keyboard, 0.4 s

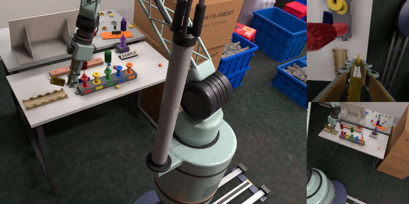R -320 947 1157, -25 95 -17, 50 -3 -87, 18. Base. Camera 1858, 8 67 74, 99 -11 0

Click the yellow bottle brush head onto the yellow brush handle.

> d42 r29 w13 k5 e13 j9 x18
